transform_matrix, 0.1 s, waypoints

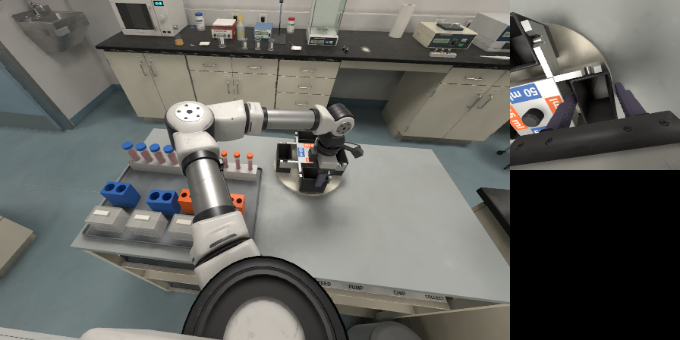R 688 -160 82, -1 0 -100, -100 -4 1, 66. Base. Head 6 50. Camera 247 8 610, 64 7 -77, 11 -99 0
matrix: 0.037 -0.999 -0.006 0.688 -0.999 -0.037 -0.001 -0.160 0.001 0.006 -1.000 0.082; gripper: 0.066
base: 0.000 0.000 0.000
head: 0.105 0.874

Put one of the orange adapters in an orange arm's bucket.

matrix: 0.037 -0.999 -0.009 0.686 -0.999 -0.037 -0.002 -0.159 0.002 0.010 -1.000 0.090
base: 0.000 -0.001 0.000
head: 0.101 0.869
